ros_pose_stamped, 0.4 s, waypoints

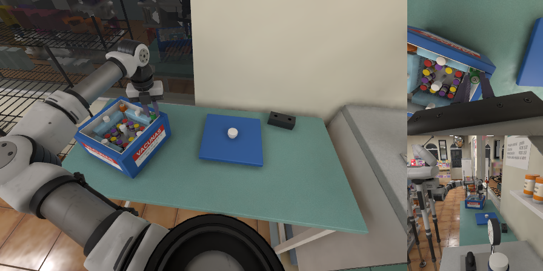R 707 267 144, 0 -1 -100, 27 -96 1, 22. Base. Head 8 50. Camera 246 11 600, 64 9 -77, 14 -99 0
pose: {position: {x: 0.7070, y: 0.2670, z: 0.1440}, orientation: {x: 0.991, y: 0.137, z: -0.001, w: 0.005}}
gripper: {position: 0.0220}
base: {forward: 0.0000, left: 0.0000, turn_left: 0.000}
head: {pan: 0.138, tilt: 0.874}

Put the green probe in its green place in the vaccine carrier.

pose: {position: {x: 0.7070, y: 0.2671, z: 0.1384}, orientation: {x: 0.991, y: 0.137, z: -0.001, w: 0.006}}
gripper: {position: 0.0360}
base: {forward: 0.0001, left: 0.0001, turn_left: 0.000}
